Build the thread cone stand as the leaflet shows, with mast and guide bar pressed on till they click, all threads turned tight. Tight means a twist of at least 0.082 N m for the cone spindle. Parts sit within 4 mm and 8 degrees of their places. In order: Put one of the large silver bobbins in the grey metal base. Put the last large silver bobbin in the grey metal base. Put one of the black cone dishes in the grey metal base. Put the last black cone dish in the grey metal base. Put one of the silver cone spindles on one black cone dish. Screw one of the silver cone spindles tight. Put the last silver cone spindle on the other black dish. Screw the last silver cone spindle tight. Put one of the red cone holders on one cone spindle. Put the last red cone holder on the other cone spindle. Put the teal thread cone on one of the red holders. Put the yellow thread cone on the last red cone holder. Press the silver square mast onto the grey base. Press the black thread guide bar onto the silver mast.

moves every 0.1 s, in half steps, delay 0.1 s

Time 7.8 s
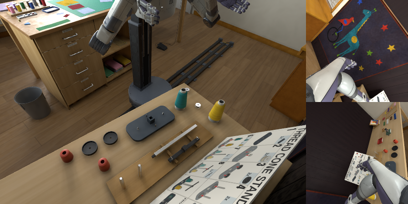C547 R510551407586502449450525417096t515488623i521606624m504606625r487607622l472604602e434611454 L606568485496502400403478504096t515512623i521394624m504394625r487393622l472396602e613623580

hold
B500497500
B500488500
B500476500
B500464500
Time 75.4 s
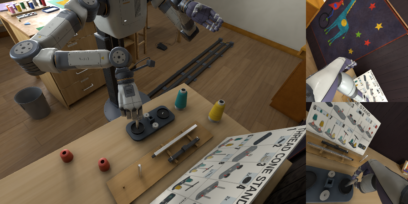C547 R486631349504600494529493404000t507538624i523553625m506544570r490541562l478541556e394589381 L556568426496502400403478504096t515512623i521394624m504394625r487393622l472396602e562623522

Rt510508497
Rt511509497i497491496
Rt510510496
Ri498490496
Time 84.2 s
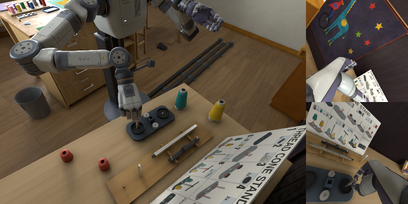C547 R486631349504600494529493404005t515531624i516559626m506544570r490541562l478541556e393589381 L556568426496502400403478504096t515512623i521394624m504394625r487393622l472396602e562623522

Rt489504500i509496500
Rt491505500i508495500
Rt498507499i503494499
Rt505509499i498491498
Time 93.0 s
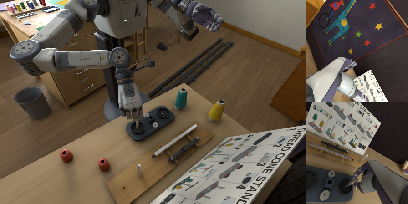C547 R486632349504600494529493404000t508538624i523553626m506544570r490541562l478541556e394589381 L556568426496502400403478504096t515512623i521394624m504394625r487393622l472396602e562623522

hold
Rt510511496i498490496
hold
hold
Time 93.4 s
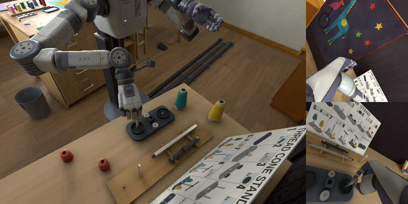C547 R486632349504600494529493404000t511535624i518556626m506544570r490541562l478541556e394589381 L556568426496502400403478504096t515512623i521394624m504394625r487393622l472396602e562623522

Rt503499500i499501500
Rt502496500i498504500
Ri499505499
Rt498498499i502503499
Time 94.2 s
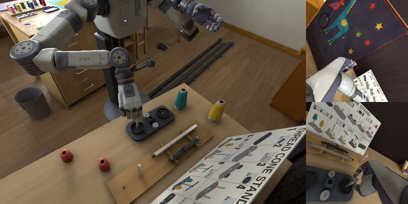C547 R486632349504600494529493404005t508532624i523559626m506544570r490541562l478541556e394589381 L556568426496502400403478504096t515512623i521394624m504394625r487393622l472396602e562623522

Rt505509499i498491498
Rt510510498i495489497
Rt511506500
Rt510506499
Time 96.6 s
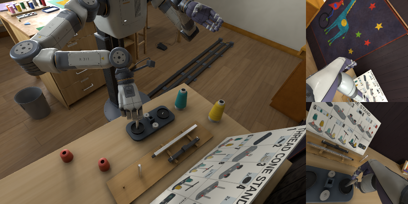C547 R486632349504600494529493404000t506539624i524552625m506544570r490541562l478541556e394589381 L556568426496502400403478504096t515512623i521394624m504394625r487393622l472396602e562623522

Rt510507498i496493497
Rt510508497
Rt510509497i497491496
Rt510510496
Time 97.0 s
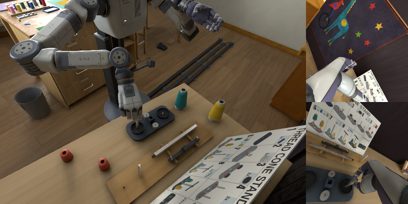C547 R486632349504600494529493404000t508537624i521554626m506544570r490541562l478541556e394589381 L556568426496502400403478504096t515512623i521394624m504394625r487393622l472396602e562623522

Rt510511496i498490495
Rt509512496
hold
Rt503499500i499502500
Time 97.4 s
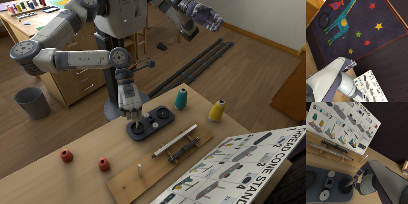C547 R486632349504600494528493404000t513535624i517556625m506544570r490541562l478541556e393589381 L556568426496502400403478504096t515512623i521394624m504394625r487393622l472396602e562623522

Rt503496500i499505500
Rt502496500
Rt497498500i503502500
Rt492501500i508499500
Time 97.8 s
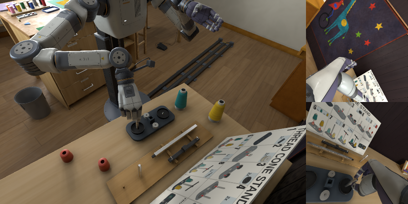C547 R486632349504600494529493404005t515532624i516559625m506544570r490541562l478541556e394589381 L556568426496502400403478504096t515512623i521394624m504394625r487393622l472396602e562623522

Rt489504500i510496500
Rt492506500i507494500
Rt499507499i502493499
Rt506510499i497491498
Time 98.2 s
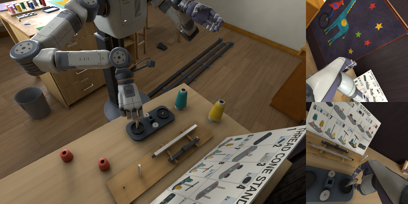C547 R486632349504600494529493404001t504534624i526556625m506544570r490541562l478541556e394589381 L556568426496502400403478504096t515512623i521394624m504394625r487393622l472396602e562623522

Rt510511498i495489497
Rt510507499i496493498
hold
Rt510507498i497493496
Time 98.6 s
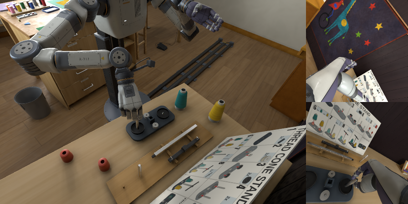C547 R486632349504600494528493404000t507539624i524552626m506544570r490541562l478541556e394589381 L556568426496502400403478504096t515512623i521394624m504394625r487393622l472396602e562623522

R500502500i497492496
Rt510508497i496492496
Rt510509497
Rt510510496i497490496
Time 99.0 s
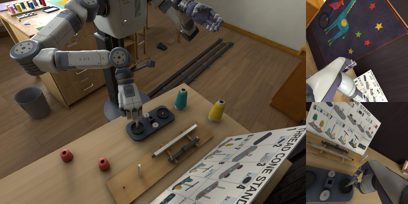C547 R486632349504600494529493404000t508537624i521554625m506544570r490541562l478541556e394589381 L556568426496502400403478504096t515512623i521394624m504394625r487393622l472396602e562623522

hold
Rt509512496
Rt503500500i499501500
Rt502497500i499504500
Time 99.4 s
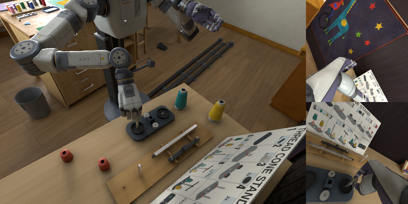C547 R486632349504600494528493404001t514534624i516556626m506544570r490541562l478541556e393589381 L556568426496502400403478504096t515512623i521394624m504394625r487393622l472396602e562623522

Rt501496500i499505500
Rt499497499i502503499
Rt493500500i506501500
Rt490503500i510497500
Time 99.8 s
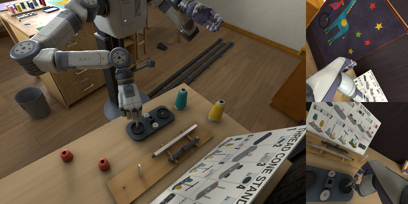C547 R486632349504600494529493404006t515531624i516560625m506544570r490541562l478541556e394589381 L556568426496502400403478504096t515512623i521394624m504394625r487393622l472396602e562623522

Rt490506500i509495500
Rt496507499i504494499
Rt503509499i498492498
Rt509510499i495489497
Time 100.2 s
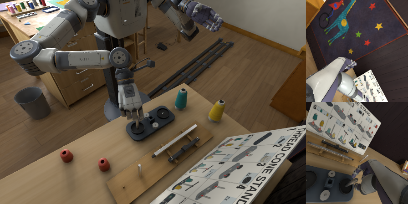C547 R486632349504600494528493404000t504536624i527556625m506544570r490541562l478541556e394589381 L556568426496502400403478504096t515512623i521394624m504394625r487393622l472396602e562623522

Rt509510498i495489497
Rt510506499i497493498
Ri497493497
Rt510507498i497493496
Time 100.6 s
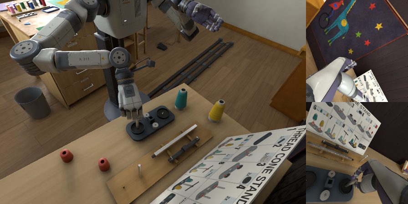C547 R486632349504600493528493404000t507538624i523553626m506544570r490541562l478541556e394589381 L556568426496502400403478504096t515512623i521394624m504394625r487393622l472396602e562623522

Rt510508497i496492496
Rt510509497
Rt509510496i497490496
Rt509511496
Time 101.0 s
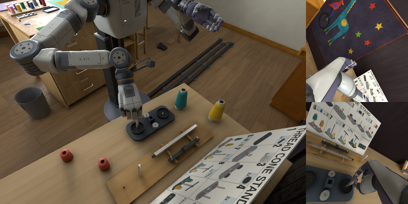C547 R486632349504600494529493404000t510536624i520555625m506544570r490541562l478541556e394589381 L556568426496502400403478504096t515512623i521394624m504394625r487393622l472396602e562623522

Rt508512496
hold
Rt503498500i499503500
Rt502496500i499505500
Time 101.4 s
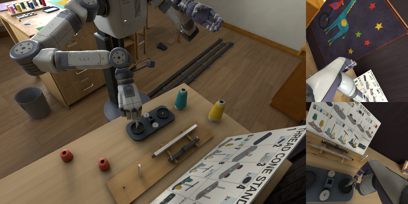C547 R486632349504600494528493404001t514535624i517556625m506544570r490541562l478541556e393589381 L555568426496502400403478504096t515512623i521394624m504394625r487393622l472396602e562623522

Rt501496500i500505500
Rt496498500i505502500
Rt491502500i509498500
Rt489505500i509495500
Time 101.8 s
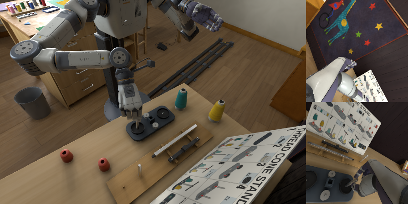C547 R486632349504600494529493404007t514531624i517561625m506544570r490541562l478541556e394589381 L556568426496502400403478504096t515512623i521394624m504394625r487393622l472396602e562623522

Rt493507500i506494500
Rt500508499i500493499
Rt507510498i496490497
Rt510510498i495489496
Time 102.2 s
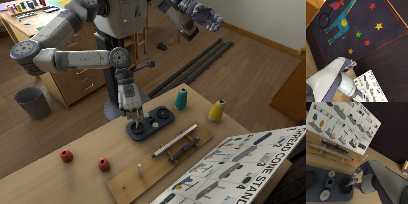C547 R486632349504600494529493404000t504537624i526554625m506544570r490541562l478541556e394589381 L556568426496502400403478504096t515512623i521394624m504394625r487393622l472396602e562623522

Rt510506499i496493497
hold
Rt510507498i497493497
Ri497492497
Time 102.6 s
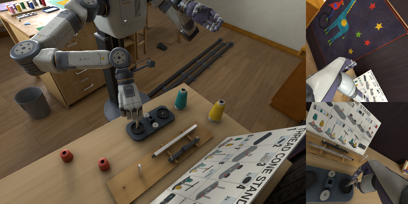C547 R486632349504600494529493404000t507538624i523553625m506544570r490541562l478541556e394589381 L556568426496502400403478504096t515512623i521394624m504394625r487393622l472396602e562623522

Rt510509497i497492496
Ri497491496
Rt510510496i497490496
Rt510511496
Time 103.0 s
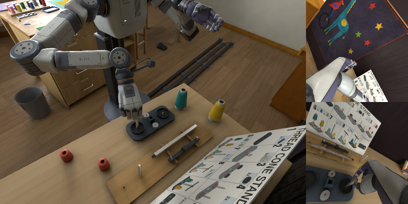C547 R486632349504600494529493404000t509536624i520555625m506544570r490541562l478541556e394589381 L556568426496502400403478504096t515512623i521394624m504394625r487393622l472396602e562623522

hold
Rt505499500i499502500
Rt505496500i500505500
Rt504495500
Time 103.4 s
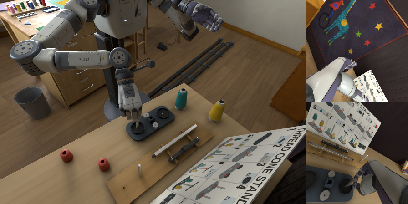C547 R486632349504600494529493404001t511535624i516556626m506544570r490541562l478541556e393589381 L556568426496502400403478504096t515512623i521394624m504394625r487393622l472396602e562623522

Rt499497500i503503500
Rt493500500i507500500
Rt489504500i509497500
Rt490506500i508495500
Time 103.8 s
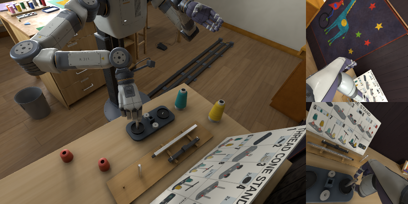C547 R486632349504600494529493404007t512530624i520560626m506544570r490541562l478541556e394589381 L556568426496502400403478504096t515512623i521394624m504394625r487393622l472396602e562623522

Rt497507500i503493499
Rt505509499i498491498
Rt510511498i495489496
Rt510507499i495492498
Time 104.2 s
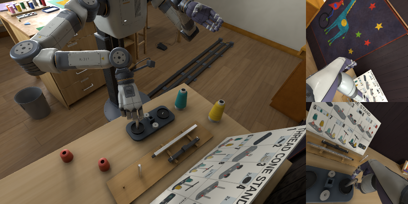C547 R486632349504600494528493404000t505538624i526552625m506544570r490541562l478541556e394589381 L556568426496502400403478504096t515512623i521394624m504394625r487393622l472396602e562623522

Rt510506499
Ri497493497
Rt510508498i497492496
Rt511508497i497492496
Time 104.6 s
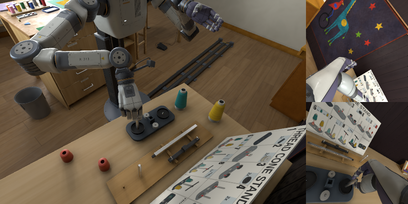C547 R486632349504600494529493404000t507538624i523553625m506544570r490541562l478541556e394589381 L556568426496502400403478504096t515512623i521394624m504394625r487393622l472396602e562623522

Rt511509497i497492496
Rt511509497i497491496
Rt512510497
hold
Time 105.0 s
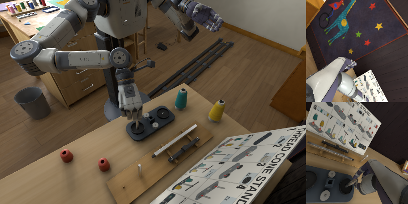C547 R487632349504600494529493404000t507537623i518554625m506544570r490541562l478541556e394589381 L556568426496502400403478504096t515512623i521394624m504394625r487393622l472396602e562623522

Rt509510497
Rt508505498i500495498
Rt506497500i499503500
Rt506493501i499506500
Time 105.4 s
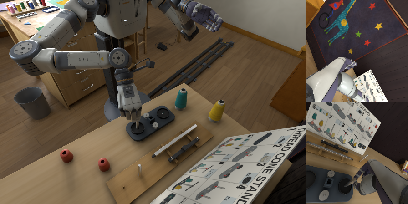C547 R486632349503600494528493404000t510536623i517555625m506544570r490541562l478541556e393589381 L555568426496502400403478504096t515512623i521394624m504394625r487393622l472396602e562623522

hold
Rt502497500
hold
Rt499500500
Rt500501500
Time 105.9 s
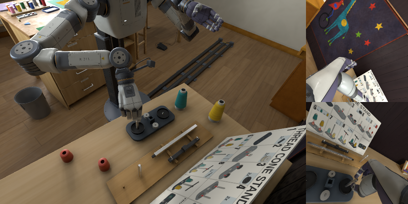C547 R486632349504600494529493404008t515530624i516561625m506544570r490541562l478541556e394589381 L556568426496502400403478504096t515512623i521394624m504394625r487393622l472396602e562623522

Ri500501500m500499503r500500502l500499501
Rm500499504r500498503l501498503
Rt500498500i499505500r500499503
Rt500490500i499512500l501499502
R500498500r500500501
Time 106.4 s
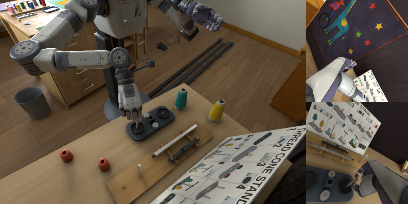C547 R486632349504600494528493404009t515529624i515564625m507543574r490540565l479539559e394589381 L556568426496502400403478504096t515512623i521394624m504394625r487393622l472396602e562623522

R500486500
R500472500
R501462488500498500500
R503460470500496502500
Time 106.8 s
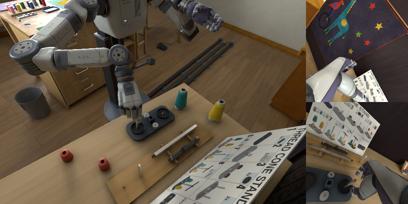C547 R486627349504600494529493405022t515521624i515573625m507543574r490540566l479539559e394588380 L556568426496502400403478504096t515512623i521394624m504394625r487393622l472396602e562623522

R507472440500496502500
R511492412500496500500
R512506394
R511508389500498500500
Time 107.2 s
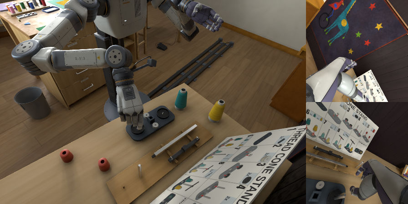C547 R488624336503600494531493405022t515521624i515573625m507543574r490540566l479539559e396588379 L556568426496502400403478504096t515512623i521394624m504394625r487393622l472396602e562623522

R512508392
R512508394498498501500
R511506406e546500489
R509506422e542496490
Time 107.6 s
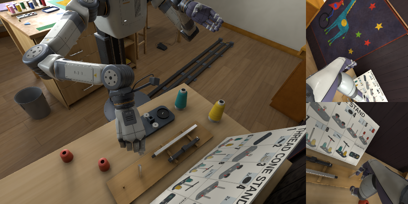C547 R490626312502600494533494406022t515521624i515573625m507543574r490540566l479539559e407590376 L556568426496502400403478504096t515512623i521394624m504394625r487393622l472396602e562623522

R506504442e534502494
R504504458e528504496
R504502476
R500500490
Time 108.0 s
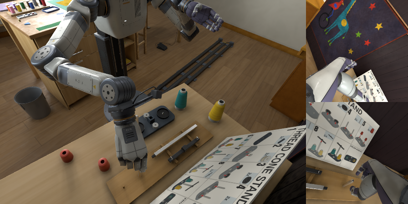C547 R491627303502600494533493406022t515521624i515573625m507543574r490540566l479539559e413590376 L556568426496502400403478504096t515512623i521394624m504394625r487393622l472396602e562623521

hold
hold
hold
R500518500t500504500i500496500
